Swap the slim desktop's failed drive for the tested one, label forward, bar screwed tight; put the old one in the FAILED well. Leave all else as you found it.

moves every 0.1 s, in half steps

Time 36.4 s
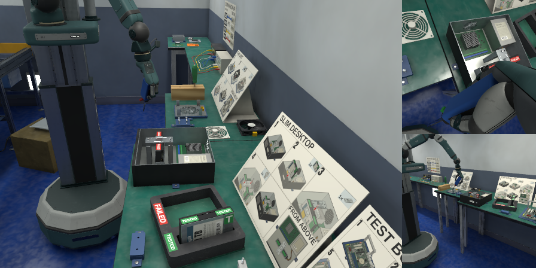C528 R450612553475587542554549432036t517521624i520571624m504572625e393488580

R535478614492464488500
R533478615492464488500
R532478617492464488500
R526480618493464490500
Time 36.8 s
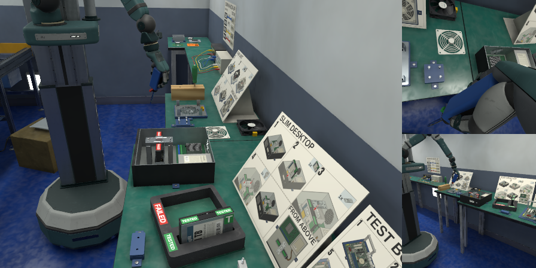C528 R456609576472591530574540446036t517521624i520571624m504572625e395481593

R524480619493464490500
R522480621494464487500
R519480620494464487500
R513478622494464487500
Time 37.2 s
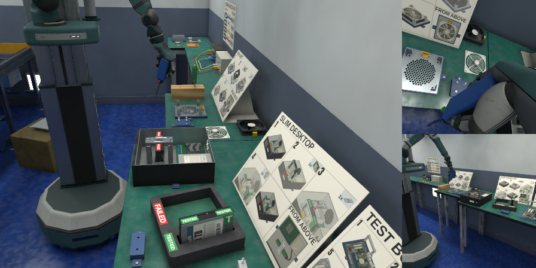C528 R461605599474595519588531465036t517521624i520571624m504572625e394477606

R511480621495464486500
R509480622494464485500
R505482623495464486500
R505482623495464486500
